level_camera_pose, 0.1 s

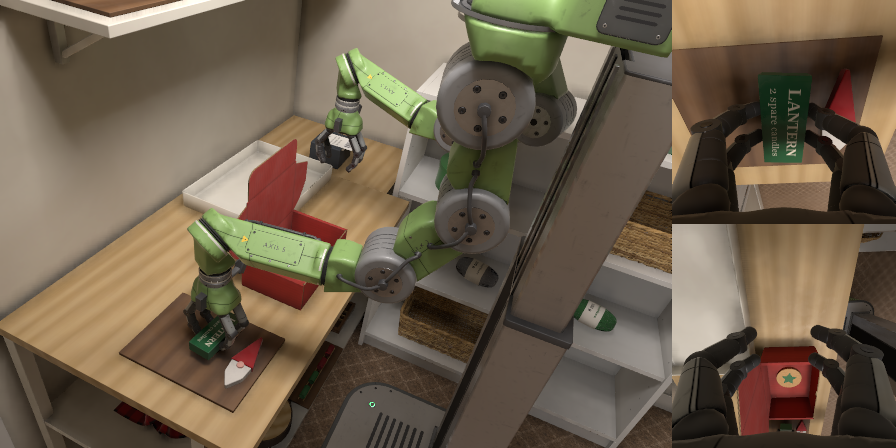R 91 652 1184, 0 100 0, 91 0 -42, 59, tips 18 -38 147, 18 38 146, -18 38 146, -18 -38 146. L -143 806 691, 0 100 0, 87 0 -49, 45, tips 18 30 146, 18 -31 146, -18 -30 146, -18 30 146. Base. Camera 854, 8 59 81, 99 -13 0
R523663546500600500591500458059t500500500i500500500m500500500r500500500 L464702423500600500587500451045t500500500i500500500m500500500r500500500 B500500500

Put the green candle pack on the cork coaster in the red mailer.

R523663546500600500591500458060 L468692428500600500582500442030t500493498i500511498m500511498r500489498
